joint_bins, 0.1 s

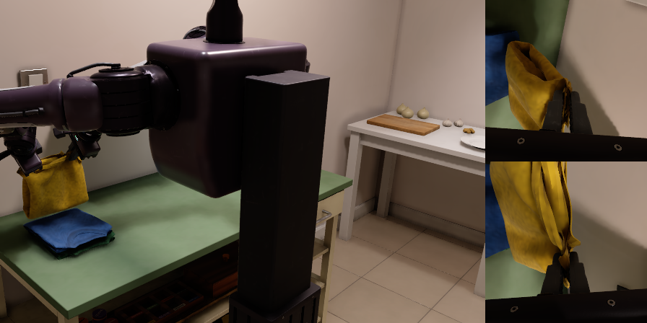R joints 99 6 -120 78 -48 -29 70, 672 9 1012, 72 2 -69, 69 0 72, 7. L joints 84 49 -103 94 -23 -20 33, 671 149 1010, 71 -30 -64, 70 13 70, 8. Torso joints 808. Base. Camera -623 684 1492, 63 -70 -33, -73 -68 4

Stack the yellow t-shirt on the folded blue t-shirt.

127 125 126 125 130 127 125 12 126 129 128 129 134 125 127 12 128 128 128 128
